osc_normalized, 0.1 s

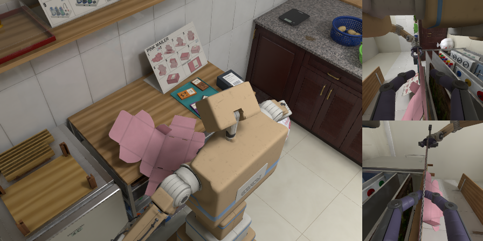R 265 -110 6, 28 96 -9, 2 8 100, 0, tips 0 -6 145, 0 8 146. L 190 177 3, 13 -99 -10, -1 10 -100, 30, tips 0 24 146, 0 -23 146. Base. Camera -455 704 1484, 48 -46 -75, -69 -73 0

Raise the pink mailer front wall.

[0.000, 0.000, 0.000, 0.000, 0.000, 0.000, 1.00, 0.000, 0.000, 0.000, 0.000, 0.000, 0.000, 0.000, 0.000, 0.000, 0.000, 0.000, 0.000, 0.56, 0.000, -0.022, -0.003, 0.000, 0.013, 0.001, 0.000, 0.000, 0.000]
